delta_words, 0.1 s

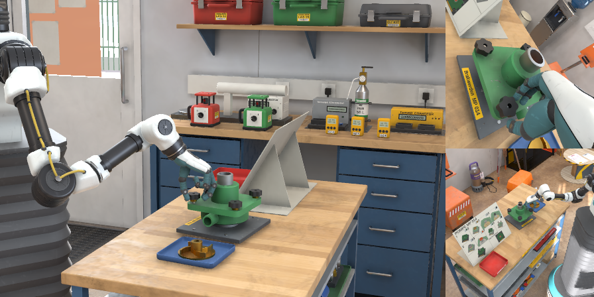R -69 504 1771, 1 100 -1, 97 0 24, 33, tips 16 21 125, 24 69 125, 7 69 125, -10 40 66, -21 39 60. Base. Camera 615, 0 20 98, 100 -1 0

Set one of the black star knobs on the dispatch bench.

R left 15 down 1 near 4 tipaway 0 close 2t499504500i500500500m500502501r500500500l500500500 B500499500
